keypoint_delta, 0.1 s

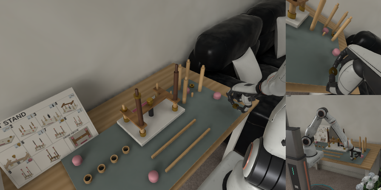R 456 734 704, -1 100 4, -36 -4 93, 11, tips 24 42 155, 25 89 157, 9 61 96, -14 58 86, -30 58 77. Base. Camera 781, -6 65 76, 100 9 0

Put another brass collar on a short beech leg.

R499452502494499511502500489t501506498i501494498m500500497r500501497l500501498 B500500500
